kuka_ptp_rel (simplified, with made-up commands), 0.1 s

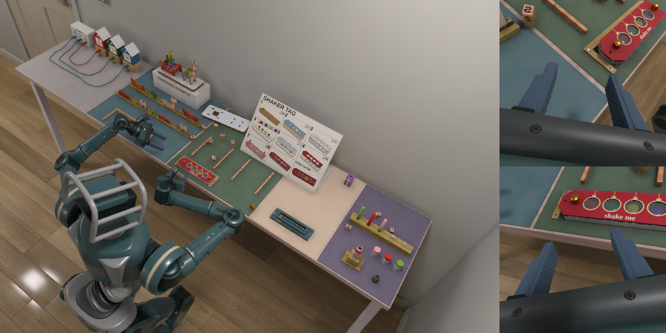R joints 87 13 -89 121 -152 86 86, 448 81 55, 80 34 -50, 39 -92 0, 60. L joints 47 58 -26 99 -81 70 -31, 537 252 75, 45 -69 -57, -84 -55 0, 55. Torso joints 245. Base. Camera -359 -724 1518, 55 31 -77, 57 -82 8

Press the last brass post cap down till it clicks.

END
